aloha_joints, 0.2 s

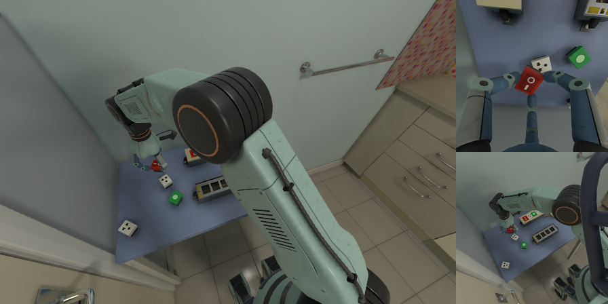R joints -26 33 76 -5 63 -122, 511 253 108, 0 0 -100, -86 50 0, 45, tips 0 -30 146, 26 15 146, -27 15 146. Torso joints 236. Base. Camera 46 178 630, 60 -27 -76, -42 -91 0
[-0.456, 0.571, 1.327, -0.083, 1.093, -2.127, 0.31, 0.000, -0.030, 0.146, 0.026, 0.015, 0.146, -0.027, 0.015, 0.146, 0.236, 0.000, 0.000, 0.000]

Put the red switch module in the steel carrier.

[-0.423, 0.462, 1.518, -0.073, 1.014, -1.835, 0.21, 0.000, -0.022, 0.144, 0.016, 0.009, 0.143, -0.018, 0.010, 0.143, 0.236, 0.000, 0.000, 0.000]
